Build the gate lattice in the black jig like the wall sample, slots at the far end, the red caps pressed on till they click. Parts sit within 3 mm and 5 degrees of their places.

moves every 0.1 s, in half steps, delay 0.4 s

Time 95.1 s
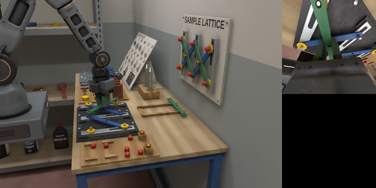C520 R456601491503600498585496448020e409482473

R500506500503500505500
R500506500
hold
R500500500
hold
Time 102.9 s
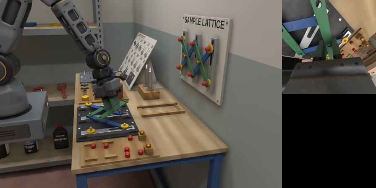C520 R468596466527595485583469454020e406479464

hold
hold
hold
R500500500
hold
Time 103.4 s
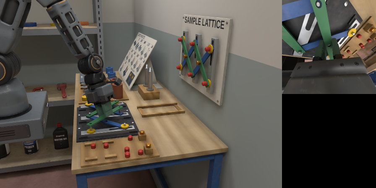C520 R463599462526595484581469450020e407480463

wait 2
R500502498498500500500
R498506498
R498510498
R500510500
R500510500
R500510500500500502500
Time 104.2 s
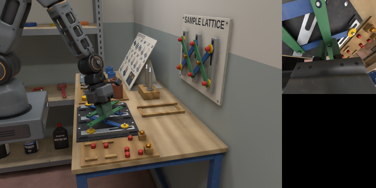C520 R463600462527595483581469450020e407480464

R500508498505500509500
R500504498508500515500
R500502498511500518500
R500502500512500516500
R500502500507500509500
